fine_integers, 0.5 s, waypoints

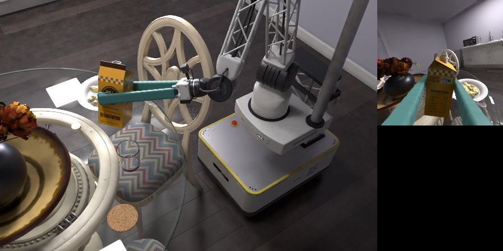R 812 -105 933, 70 -67 -24, -71 -61 -35, 96. Camera 1134 888 1853, -38 -56 -74, -84 55 1
81213,-10482,93308,19380,-12446,17586,9644

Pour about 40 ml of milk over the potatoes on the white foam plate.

86417,-16966,92910,18104,-16422,20035,7980
